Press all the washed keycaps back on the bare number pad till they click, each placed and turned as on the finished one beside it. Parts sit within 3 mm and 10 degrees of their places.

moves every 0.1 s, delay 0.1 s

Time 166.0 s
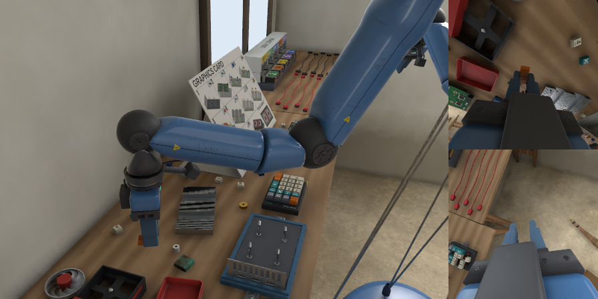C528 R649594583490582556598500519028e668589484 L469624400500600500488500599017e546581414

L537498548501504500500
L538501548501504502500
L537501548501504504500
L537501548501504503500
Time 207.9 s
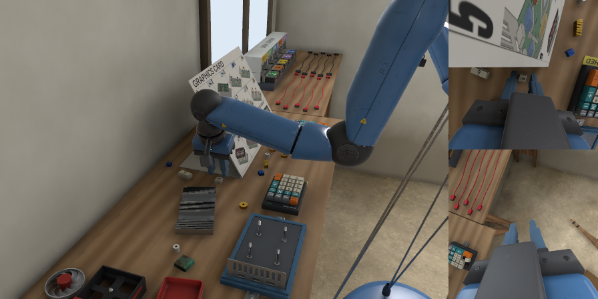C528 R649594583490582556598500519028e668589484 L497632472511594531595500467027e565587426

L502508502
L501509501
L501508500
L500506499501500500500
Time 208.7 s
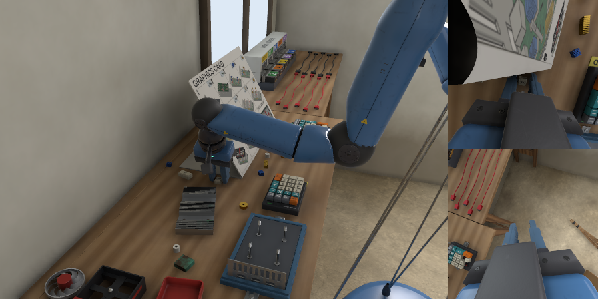C528 R649594583490582556598500519028e668589484 L498638472511594532595500467027e566587426

hold
hold
hold
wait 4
L500490499
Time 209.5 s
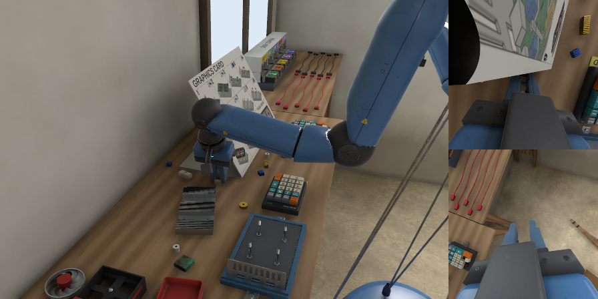C528 R649594583490582556598500519028e668589484 L497638472511594532595500467017e566587426

L500480499
L499479494
L496481488
L493484480
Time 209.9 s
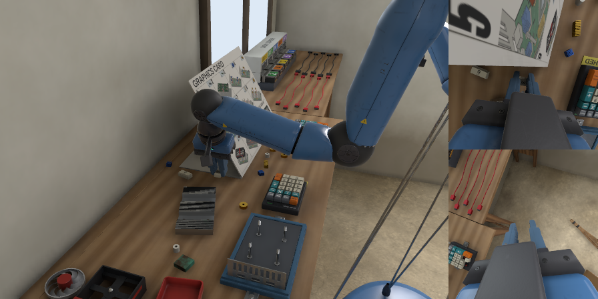C528 R649594583490582556598500519028e668589484 L497630470511594532595500467017e565587426

L492487476
L499489484501500502500
L510489495502499505500
L525492502501492503500
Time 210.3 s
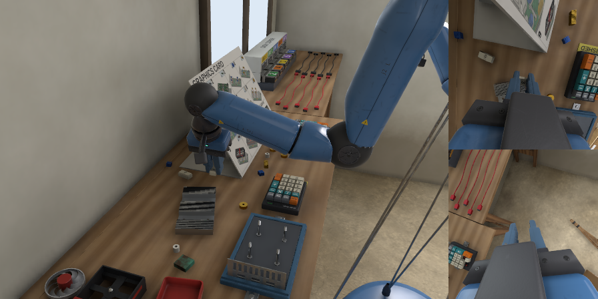C528 R649594583490582556598500519028e668589484 L496624463508594533595503468017e568588424

L536495507501482500500
L543498513502471499500
L547500519503464499500
L544500524503463498500
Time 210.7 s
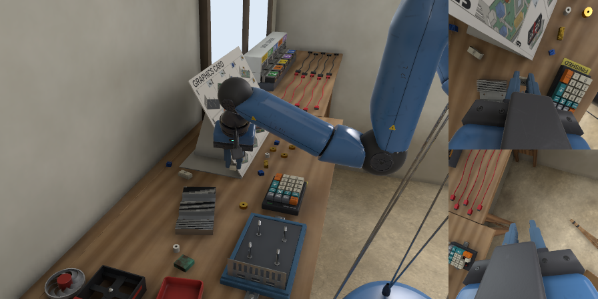C528 R649594583490583556598500519028e668589484 L512622467495593535600504501017e590589417

L539500526503465498500
L535500528502467498500
L532500530502468498500
L529500531502469498500
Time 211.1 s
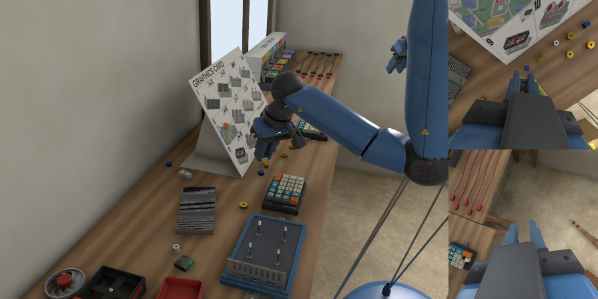C528 R650594583490582556598500519028e668589484 L529622479479593531585502552017e597587405

L528500533502468497500
L528500535502467497500
L529501538502466497500
L530501543502463497500
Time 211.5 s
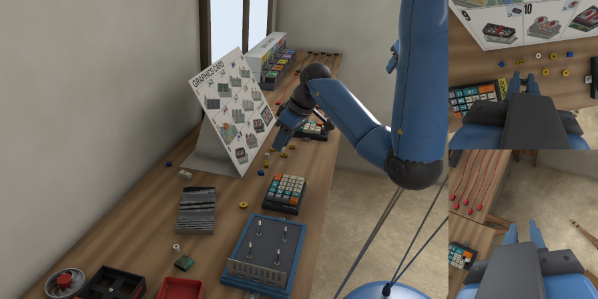C528 R649594583490582556598500519028e668589484 L542622494468593520550498587017e586589412

L531500545502460497500
L531499546501459497500
L531499546500459496500
L532499546497459497500
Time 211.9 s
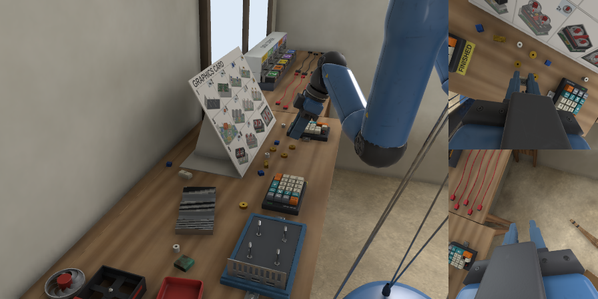C528 R649594583490582556598500519028e668589484 L556623514465594501491496600017e582587441

L532500546497459497500
L532500546499459498500
L531501542500459499500
L530502538501460499500
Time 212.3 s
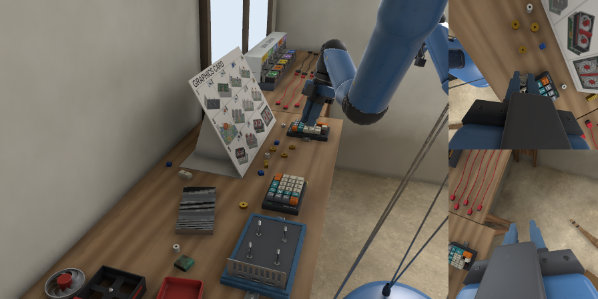C528 R649594583490583556598500519028e668589484 L568623532473594480440500580017e584577465

L525505529501464500500
L518509518501472500500
L510511509502482499500
L503508503
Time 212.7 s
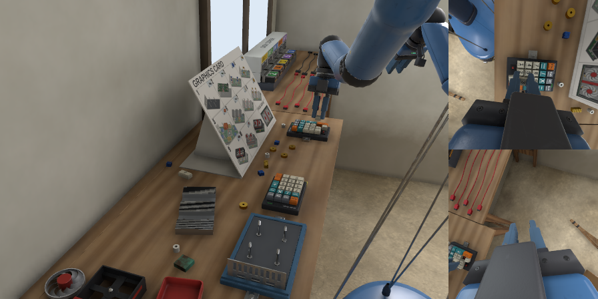C528 R649594583490583556598500519028e668589484 L580625546487594468407500536017e585562485

L500505500
L499503500500500500500
hold
hold
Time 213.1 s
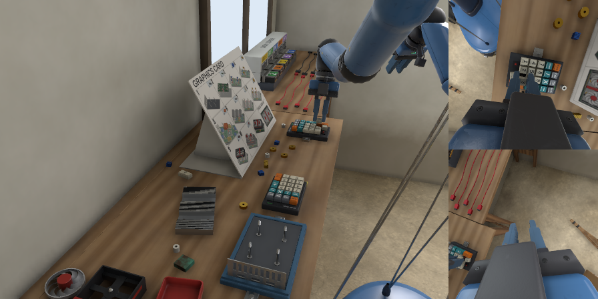C528 R649594583490582556598500519028e668589484 L580627546489594469405500532017e585561486

hold
hold
L500500498
L500500496
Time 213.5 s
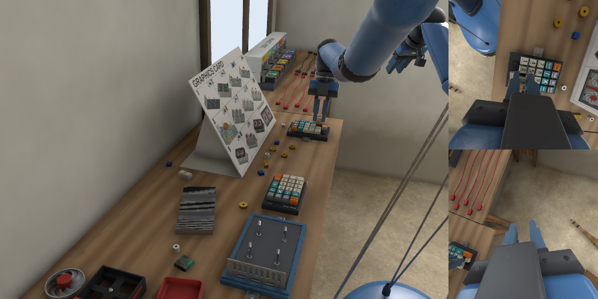C528 R649594583490583556598500519028e668589484 L580627546489594469405500532017e585561485

L500502497
L500505499
L500506500
L500505500500500500510
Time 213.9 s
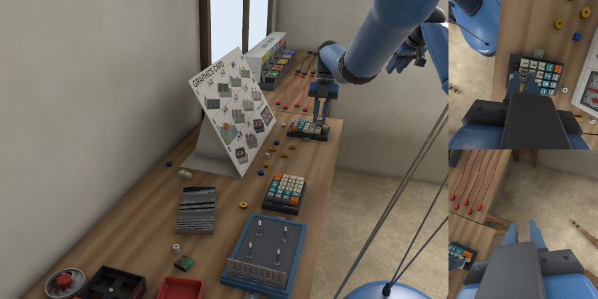C528 R649594583490582556598500519028e668589484 L580629546489594469405500532017e585562485

L500502500500500500504
hold
hold
L500500500
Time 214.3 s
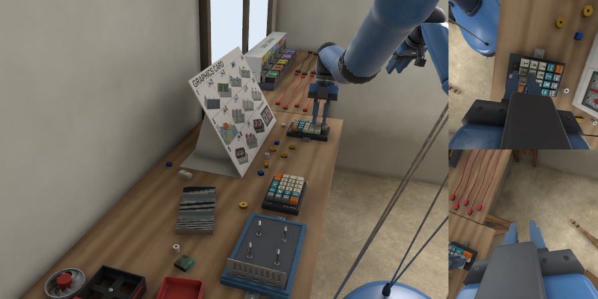C528 R649594583490582556598500519028e668589484 L580630546489594469405500532021e585562485

hold
hold
L500497500
L501496500501500499500
L504498500509500496500
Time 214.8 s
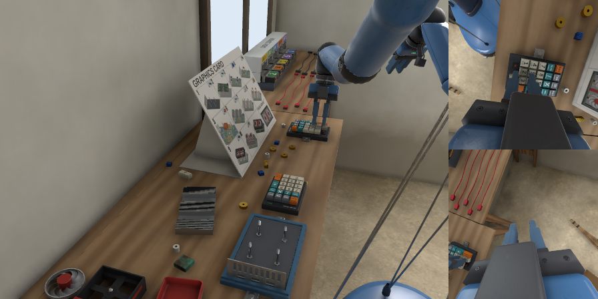C528 R649594583490583556598500519028e668589484 L580629546489594469405500532021e585562485

L508501501517500493500
L509503500519500492500
L508503500518499492500
L505508500512499494500
